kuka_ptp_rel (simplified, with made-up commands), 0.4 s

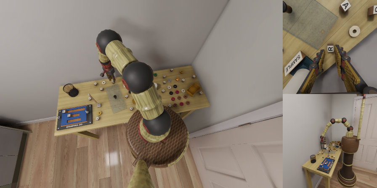R joints 18 41 41 67 0 31 65, 629 -189 73, 0 0 -100, 99 12 0, 29. Torso joints 545. Camera 19 140 1068, 26 -34 -90, -79 -62 0

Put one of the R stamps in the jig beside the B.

PTP_REL {A1 -0.14, A2 0.06, A3 -0.04, A4 -0.05, A5 0.00, A6 0.03, A7 0.14}
